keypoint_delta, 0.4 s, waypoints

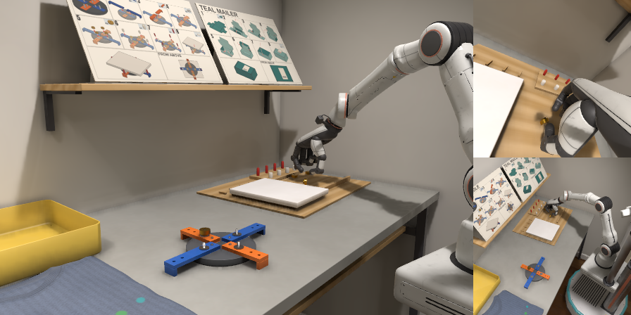R 259 311 1391, -9 99 -7, -57 1 82, 19, tips 24 38 155, 24 95 156, 9 62 106, -14 57 94, -30 55 85. Base. Camera 358, 0 18 98, 100 0 0

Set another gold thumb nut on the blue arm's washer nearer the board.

R514501489470499509505499514t500500500i500500500m500499500l501500500 B500500500
